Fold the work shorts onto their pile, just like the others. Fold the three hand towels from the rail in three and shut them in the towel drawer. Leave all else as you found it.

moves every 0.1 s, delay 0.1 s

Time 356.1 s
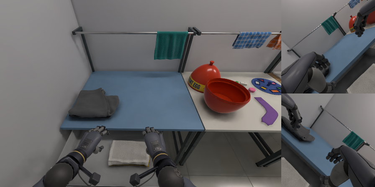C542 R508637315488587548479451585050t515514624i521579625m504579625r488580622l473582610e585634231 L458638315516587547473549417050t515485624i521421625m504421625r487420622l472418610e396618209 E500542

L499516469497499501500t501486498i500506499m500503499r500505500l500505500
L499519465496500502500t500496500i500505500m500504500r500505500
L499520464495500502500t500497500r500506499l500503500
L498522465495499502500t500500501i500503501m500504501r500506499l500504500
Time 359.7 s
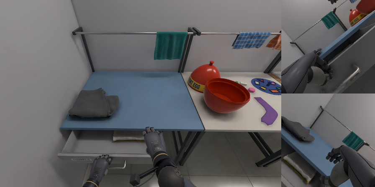C542 R508637315488587548479451584050t515514624i521579625m504579625r488580622l473582610e585634232 L458685312514579560481562424000t515459624i521449626m504455623r489455619l472447610e431628196 E500542

L498499539503501499500
L498498540503500499500m499494502
L498498540503500499500e503511533
L498498539504500499500
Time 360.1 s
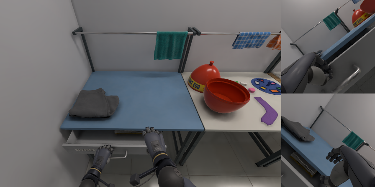C542 R508637315488587548479451584050t515514624i521579625m504579625r488580622l473582610e585634232 L459685327516575564482566427000t515459624i521449626m504456623r489455619l472447610e432633208 E500542

L498498536504500499500t500497498
L497498532503501499500i500503499
L497497526
L497497521501500500500t500497499
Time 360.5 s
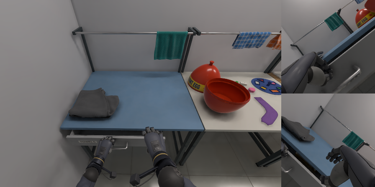C542 R508637315488587548479451584050t515514624i521579625m504579625r488580622l473582610e584634231 L459685339517571568483570431000t515460623i521449626m504456622r489455619l472447610e435637219 E500542

L498498514501500500500
hold
hold
hold
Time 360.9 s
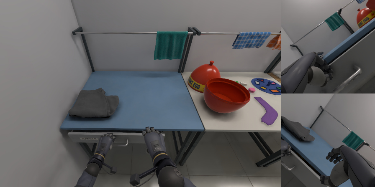C542 R508637315488587548479451584050t515514624i521579625m504579625r488580622l473582610e585634231 L459685344517571569483571431000t515460623i522450625m504456622r489455619l472447610e435637223 E500542

R501500501503501500500i500501500m500501500 L497493499t500497499i499501499m498493503
R502499502506502500500t500498500i500502500m500502500r500502500l500502500 L495488492501500500500t500501500i500498500m499490504r499494501l500497500
R502497502508502500500 L494485483502500499500t500506500i500493500m499490502r500492501l499493500
R503495502510503501500t500497500i500503500m500502500r500503500l500503500 L494482477t501507501i500492501m500492501r500492500l500493500
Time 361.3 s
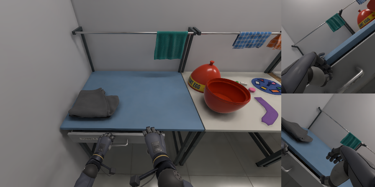C542 R509637315489584553481446582052t515513624i521580625m504581625r488581622l473583610e585634229 L458681341517570570483572432000t515460623i521448625m503448625r488449621l472445610e434637219 E500542

R504494503513504501500t500498500 L494476476502501500500t500510501i500490500m500490500r500489501l499491500
R505494506515505501500t500497500i500503500m500503500r500503500l500502500 L495472479503501500500t500505500i500495500m501494500r500494500l501495500
R505493508515505501500r500502500 L497469487506501499500t500508500i500492500m501491500r500491500l501493500
R505492509516505501500t500497500i500503500m500503500r500503500l500502500 L499467495509501499500t500503500i500496500m501496500r500496500l501496500
